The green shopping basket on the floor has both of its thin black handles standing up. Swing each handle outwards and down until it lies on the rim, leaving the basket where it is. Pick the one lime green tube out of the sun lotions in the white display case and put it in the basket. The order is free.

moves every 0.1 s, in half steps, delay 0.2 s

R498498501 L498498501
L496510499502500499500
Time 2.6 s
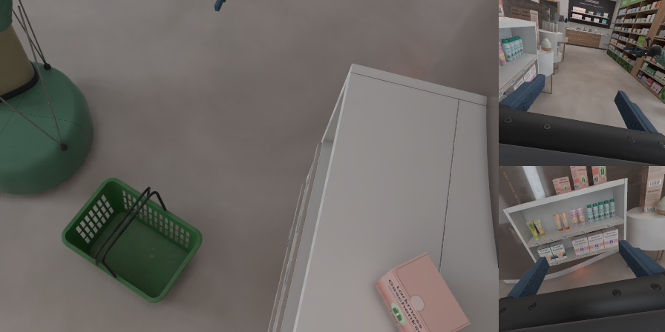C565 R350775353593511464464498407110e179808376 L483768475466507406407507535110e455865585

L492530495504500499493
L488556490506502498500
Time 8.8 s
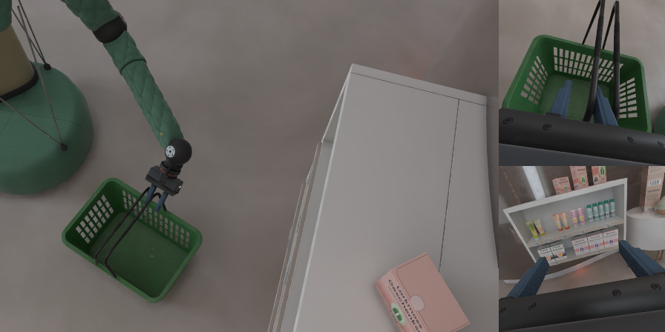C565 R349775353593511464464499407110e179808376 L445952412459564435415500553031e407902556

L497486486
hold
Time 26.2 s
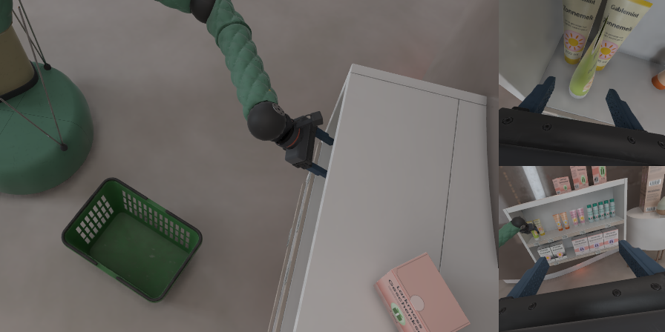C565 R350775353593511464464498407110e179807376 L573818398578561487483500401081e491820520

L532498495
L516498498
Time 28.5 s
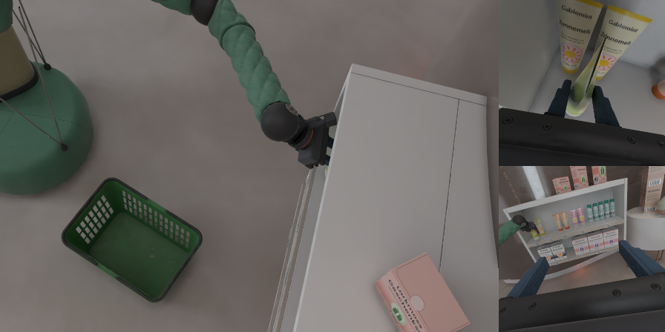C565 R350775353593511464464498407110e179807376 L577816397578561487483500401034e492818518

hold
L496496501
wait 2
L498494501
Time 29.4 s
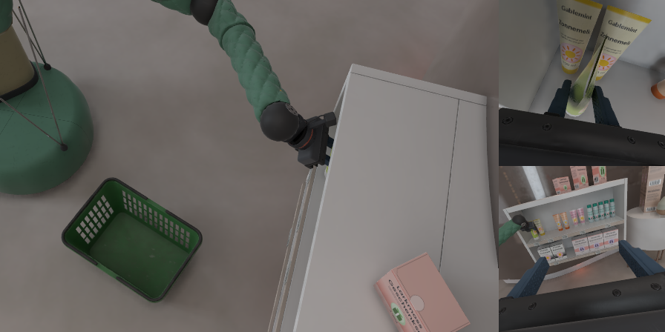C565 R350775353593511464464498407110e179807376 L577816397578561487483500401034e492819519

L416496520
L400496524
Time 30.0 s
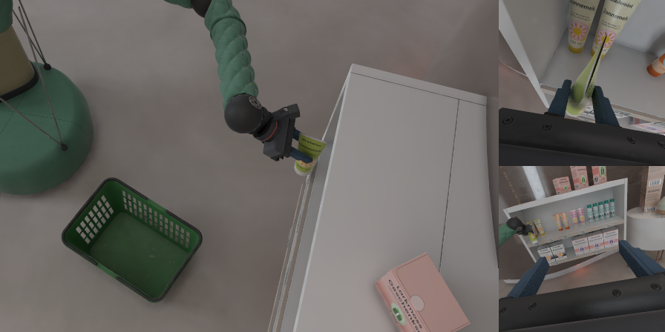C565 R350775353593511464464498407110e179807376 L551816403579560486483500401034e491823530

L408558506500506500500
L418572502500508500500
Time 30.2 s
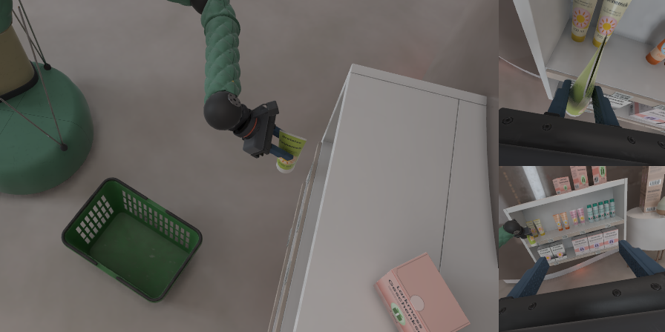C565 R350775353593511464464498407110e179807376 L540819404579560485482499402034e490827533

L427580497500510500500
L432584495500512500500
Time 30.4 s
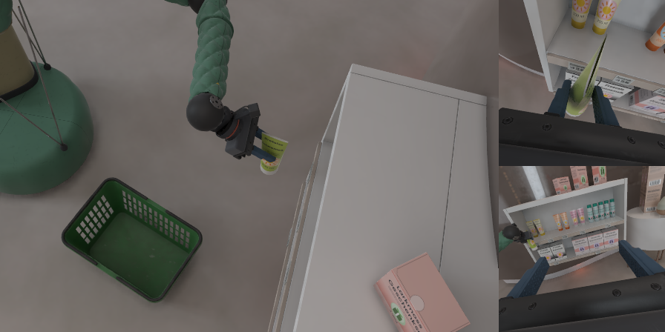C565 R350775353593511464464498407110e179807376 L529828404578560482478500402034e488831535

L433586492500512500500
L431588493500512500500
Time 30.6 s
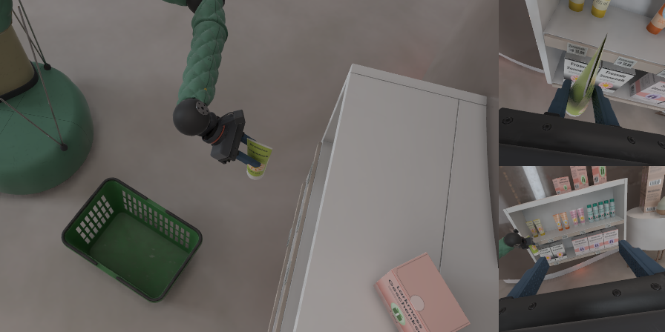C565 R350775353593511464464498407110e179807376 L523835404578559480475499403034e486835537

L432588495501512502500
L434584494500512500500
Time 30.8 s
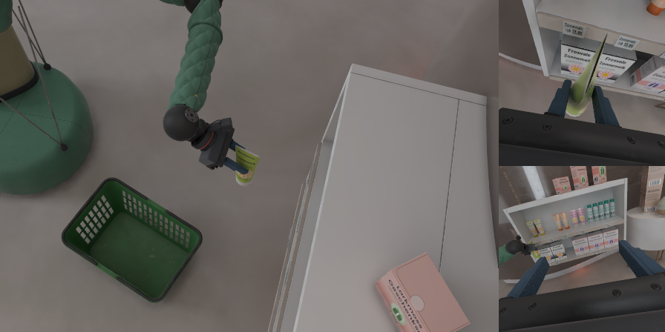C565 R350775353593511464464498407110e179807376 L516845403577559476471499404034e484839539

L436584493500512500500
L431588493500512500500
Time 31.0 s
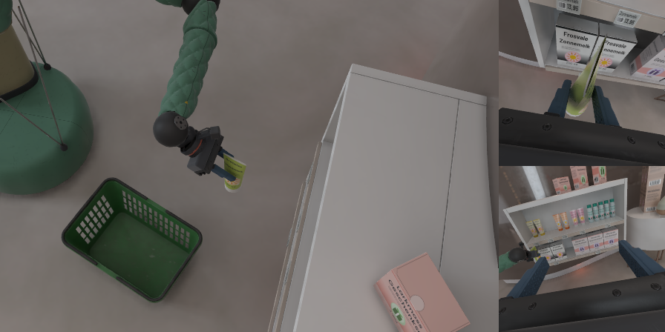C565 R350775353593511464464498407110e179807376 L509854402576560473467500406034e482842541

L434582494500512500500
L434586494500512500500
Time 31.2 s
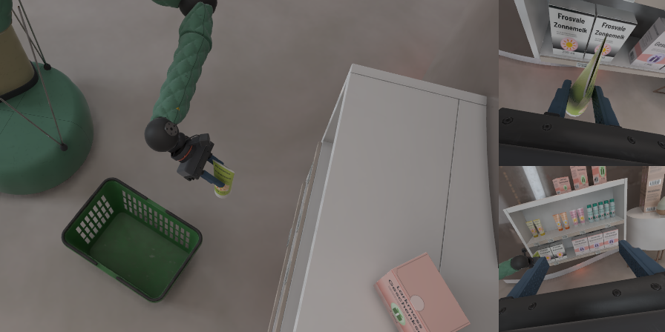C565 R350775353593511464464498407110e179807376 L502864401574560470463500407034e480846542

L436584493500512500500
L432588495500512500500e467548497
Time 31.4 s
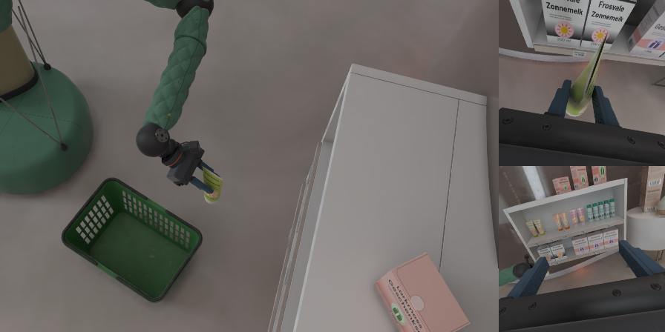C565 R350775353593511464464498407110e179807376 L494875400573560466458500409034e477850542

L432588495500512500500
L436584493498512501500
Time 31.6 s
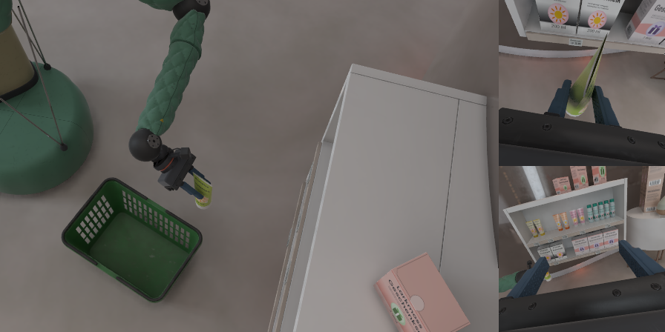C565 R350775353593511464464498407110e179807376 L488883399571560464455500411034e474854542

L433584492498512501500
L434584494500512500500
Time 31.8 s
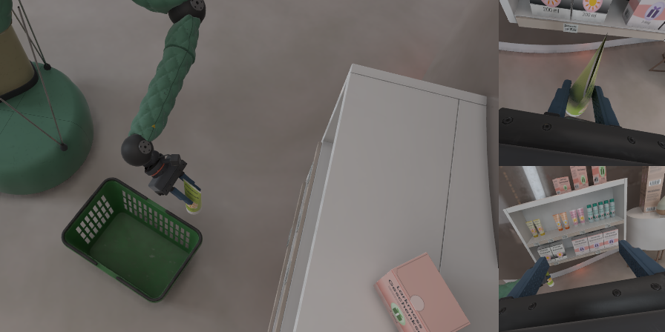C565 R350775353593511464464498407110e179808376 L479895398569560460450500414034e471859543

L432588495500512500500
L437584495500512500500
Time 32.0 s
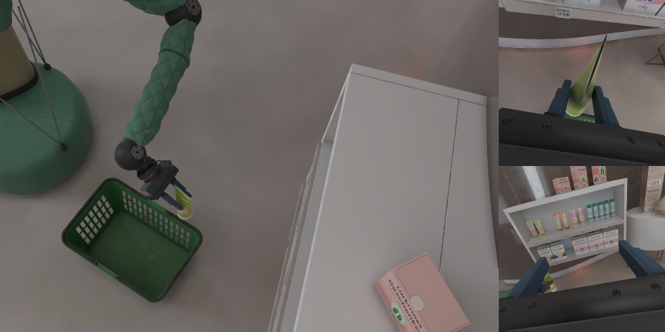C565 R350775353593511464464498407110e179808376 L472905397567560456446500416034e467863542

L432588495500512500500
L434584494500512500500
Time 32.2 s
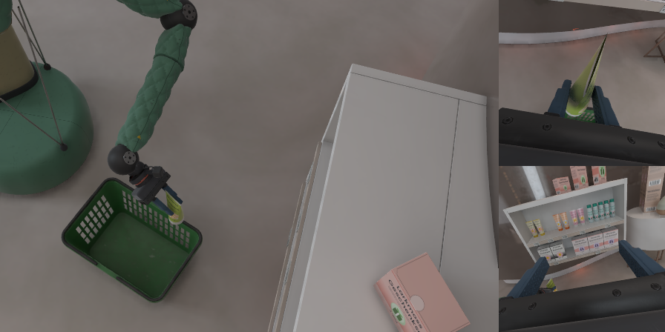C565 R350775353593511464464498407110e179808376 L467911396566560454443500418034e464867542

L436584493500510500500
L437588495500510500500
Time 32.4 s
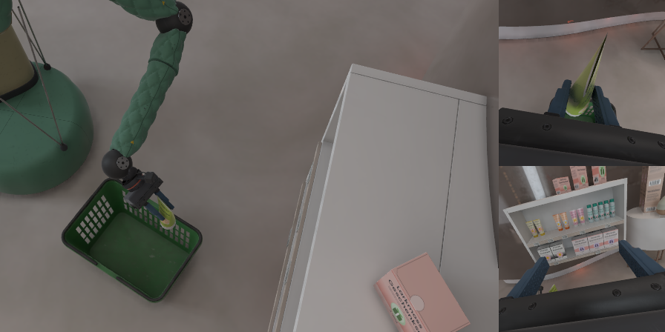C565 R350775353593511464464498407110e179808376 L460921395564560452440500420034e460871541

L440592494500512500500
L451596494501510502500
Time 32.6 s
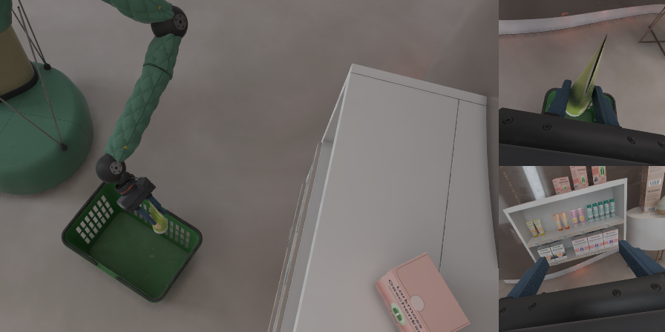C565 R350775353593511464464498407110e179808376 L453931394562559449437500422034e456875539

L461596493499508503500
L470600494498506501500
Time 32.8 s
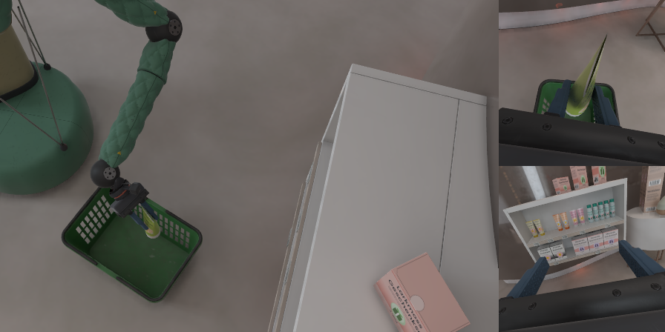C565 R349775353593511464464499407110e179808376 L447941393560560447434500425034e452878538

L481602494500504500500
L487606494
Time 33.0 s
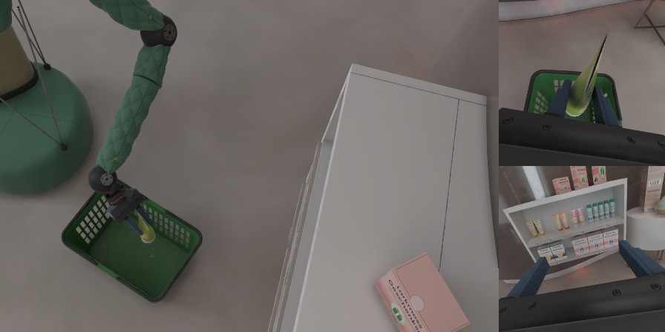C565 R350775353593511464464499407110e179808376 L443952392558560445432499427034e447882536

L497606492500502500500
L504604494
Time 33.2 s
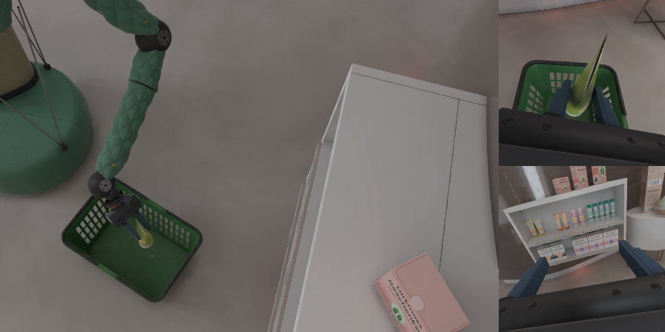C565 R349775353593511464464499407110e179808376 L441967391558560445431500428034e442885533

L508604493
L508602493
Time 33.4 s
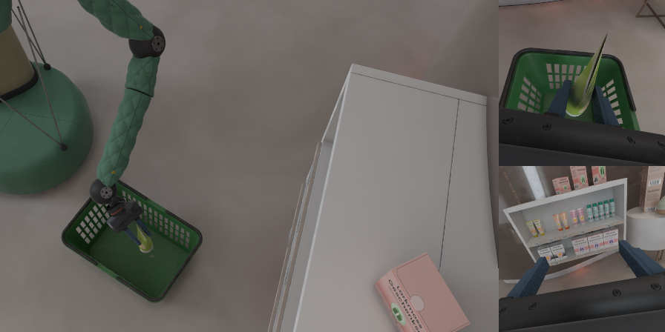C565 R350775353593511464464499407110e179808376 L441976390558560444431500428034e437888530

L508604493
L509602495
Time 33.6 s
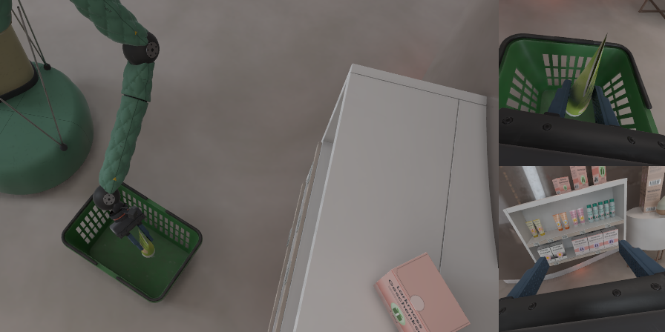C565 R350775353593511464464498407110e179808376 L442990389558560444430500428034e432891525

L509598495
L507588495
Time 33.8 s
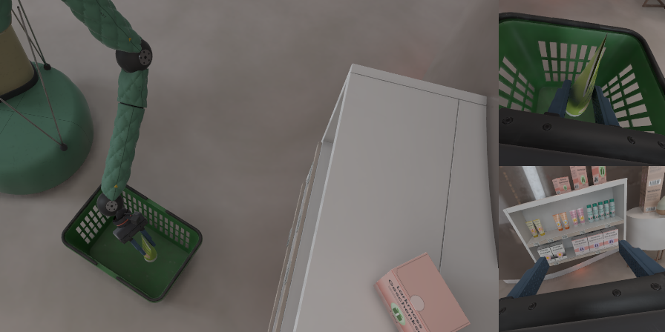C565 R350775353593511464464499407110e179808376 L443999388558560444430500428034e426893519

L503568497
L502550499
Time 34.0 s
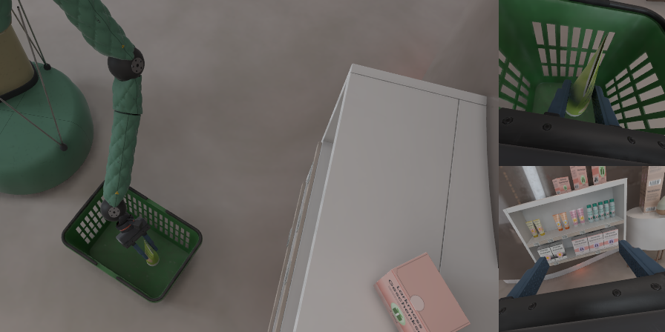C565 R350775353593511464464499407110e180808376 L444999388557560444430500428034e420895512

L501540502
L501526502
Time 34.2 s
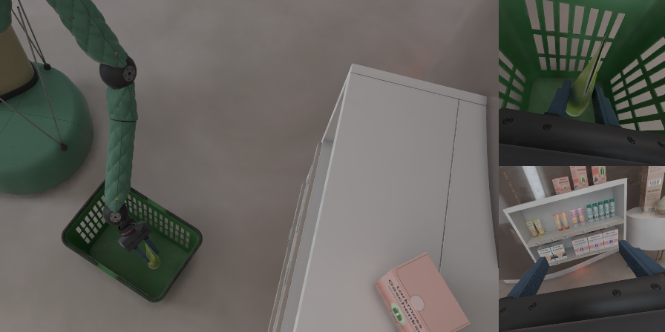C565 R350775353593511464464499407110e180808376 L444999388557560444430500428034e415895507

hold
hold
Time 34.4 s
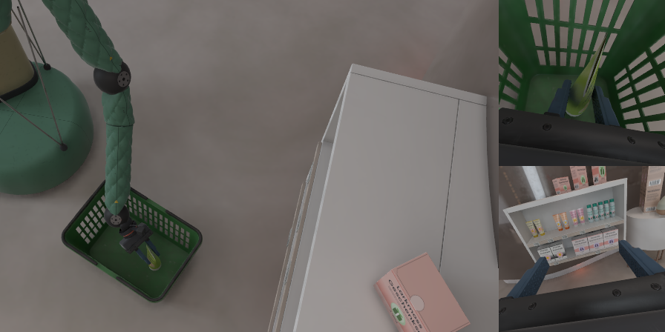C565 R349775353593511464464499407110e180808376 L444999388558560444430500428034e412895503

L500496500
hold
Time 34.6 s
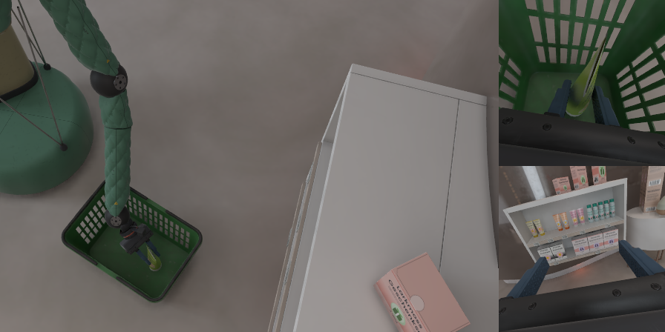C565 R350775353593511464464499407110e180808376 L444999388558560444430500428034e412895503

hold
hold
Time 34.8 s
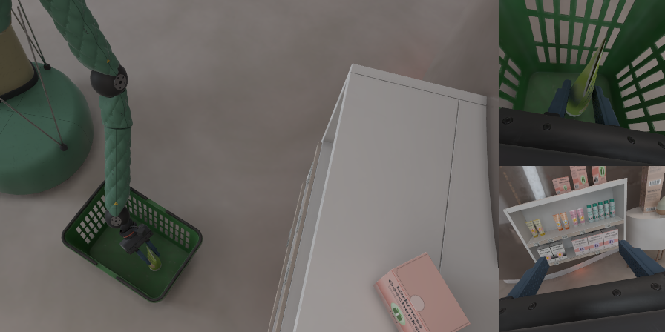C565 R350775353593511464464498407110e180808376 L444999388557560444430500428034e412895503

hold
L502496499
hold
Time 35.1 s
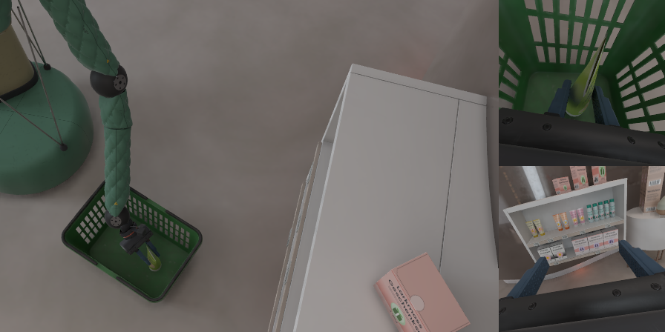C565 R349775353593511464464499407110e180808376 L444999388557560444431500428034e412895503

hold
L501498502
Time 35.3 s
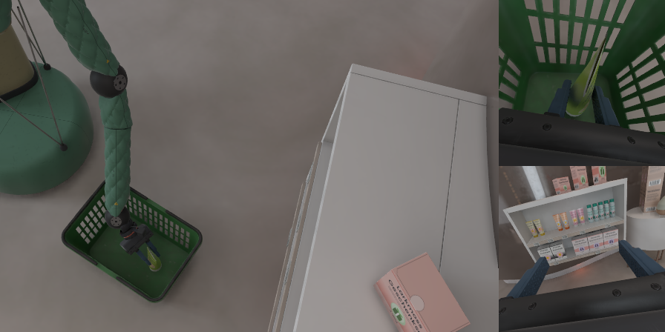C565 R350775353593511464464499407110e180808376 L445999387557560444431500428034e412895502

hold
hold
L500500500
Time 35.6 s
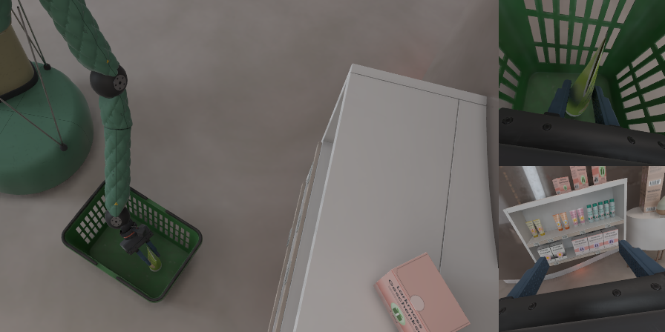C565 R350775353593511464464499407110e180808376 L445999387557560444431500428034e412895502

L500504500
L498506501
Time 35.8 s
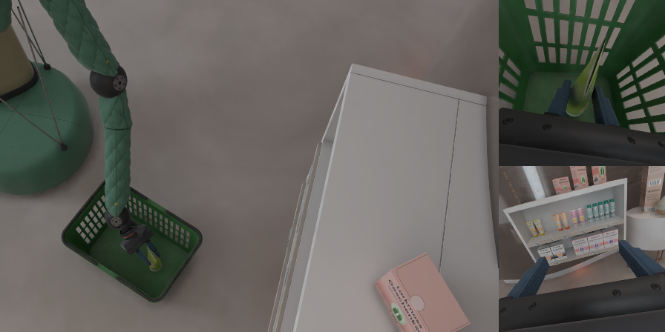C565 R350775353593511464464499407110e180808376 L445999387557560444431500428034e411895502

L501506502
L501506502
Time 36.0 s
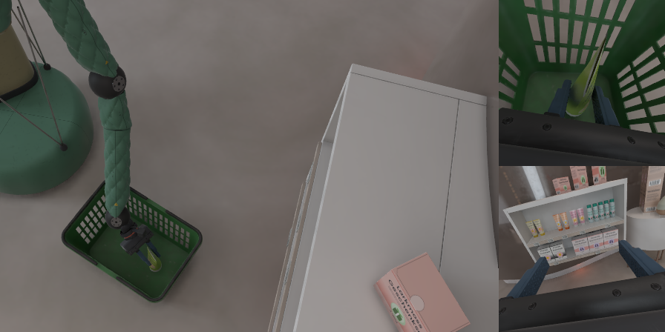C565 R350775353593511464464499407110e180808376 L445999387557560444430500428034e410895500

L498506501
L499506503
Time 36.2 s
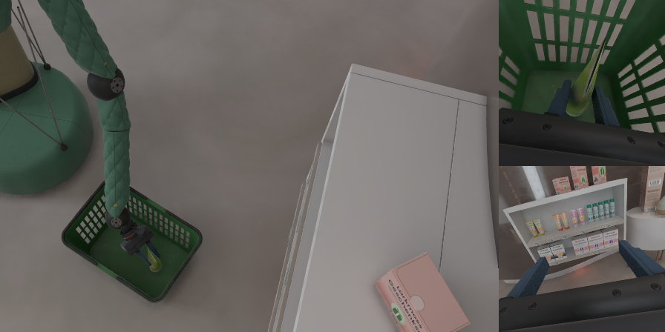C565 R350775353593511464464499407110e180808376 L445999387558560444431500428034e409895499

L499496503
hold
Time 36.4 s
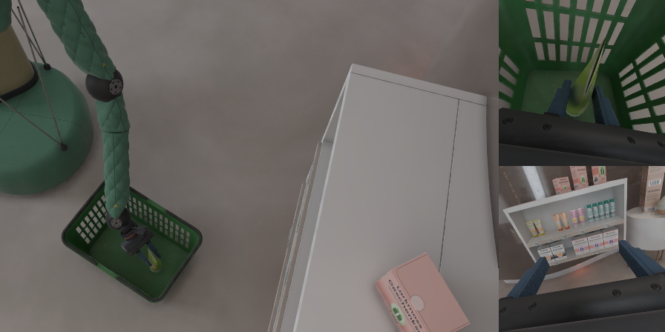C565 R349775353593511464464498407110e180808376 L445999387558559444430500428034e408895498

hold
hold
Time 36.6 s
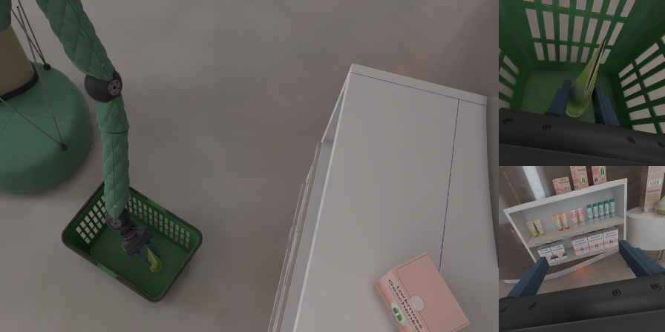C565 R349775353593511464464499407110e180808376 L445999388558560444431500428034e409895499

hold
hold
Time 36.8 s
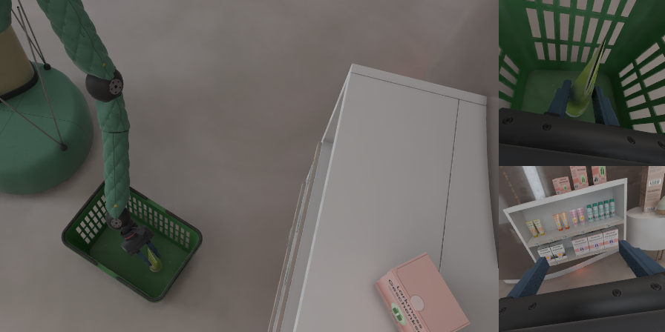C565 R350775353593511464464499407110e180808376 L445999387558560444431500428034e409895499

L498496501500500500536
hold
hold
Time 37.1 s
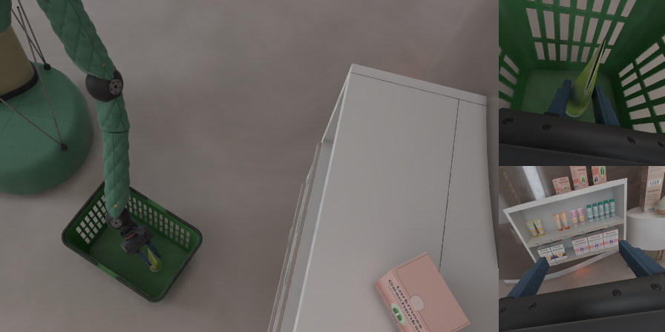C565 R349775353593511464464499407110e180808376 L445999387558560444431500428034e409895499

hold
hold
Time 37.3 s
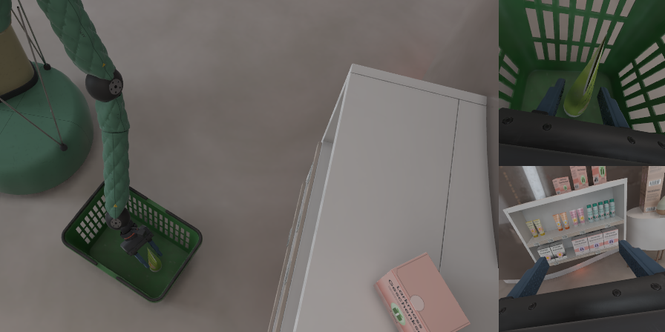C565 R350775353593511464464499407110e180808376 L445999387558560444431500428070e409895499

hold
L499494503
L493480509
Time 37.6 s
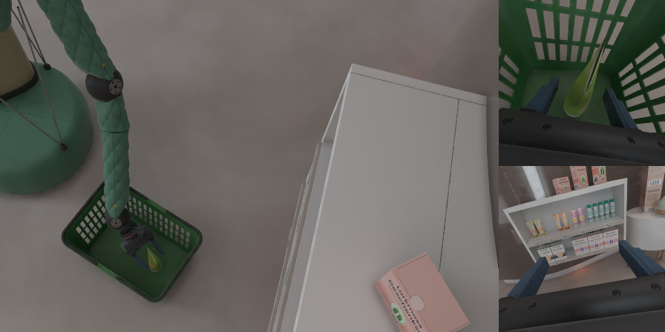C565 R350775353593511464464499407110e180808376 L445999387558560444431500428070e409895499

L485464516
L478450523
